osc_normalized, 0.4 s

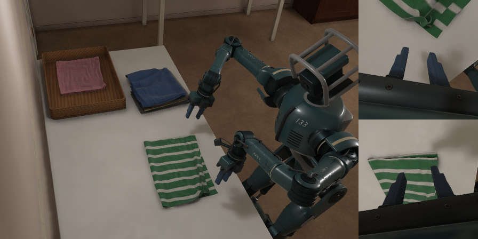R 404 -302 903, 31 0 -95, -95 0 -31, 45. L 429 75 899, 29 3 -96, -90 -34 -28, 34. Base. Camera 1008 939 2097, -30 -69 -66, -94 34 7

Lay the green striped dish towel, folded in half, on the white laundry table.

[0.000, 0.000, 0.000, 0.000, 0.000, 0.000, 0.18, 0.043, -0.053, -0.024, -0.100, 0.092, 0.400, 0.37, 0.000, 0.000, 0.000]
